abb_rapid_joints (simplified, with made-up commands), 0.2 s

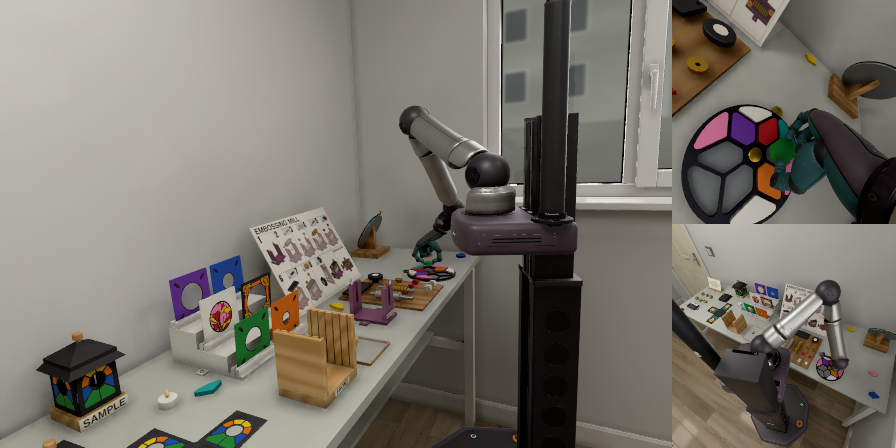R joints 53 62 -32 113 -69 -51 31, 211 -381 31, -9 1 -100, 93 -36 -9, 19, tips 17 23 107, 17 69 108, 7 44 63, -10 42 56, -22 42 51. Torso joints 775. Base. Camera 258 1208 485, 18 -97 -18, -98 -17 -6
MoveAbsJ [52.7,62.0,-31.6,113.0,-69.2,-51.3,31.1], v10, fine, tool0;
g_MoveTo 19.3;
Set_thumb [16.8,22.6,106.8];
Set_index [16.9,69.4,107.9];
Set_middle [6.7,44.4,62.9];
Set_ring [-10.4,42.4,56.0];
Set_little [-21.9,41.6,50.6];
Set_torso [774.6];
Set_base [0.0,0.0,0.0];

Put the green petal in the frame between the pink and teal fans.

MoveAbsJ [52.9,62.4,-31.6,112.0,-71.4,-51.2,32.5], v20, fine, tool0;
g_MoveTo 4.0;
Set_thumb [16.6,26.7,105.3];
Set_index [18.0,62.5,105.5];
Set_middle [6.7,44.4,62.8];
Set_ring [-10.6,42.7,56.0];
Set_little [-21.5,41.6,50.5];
Set_base [0.0,-0.2,0.0];
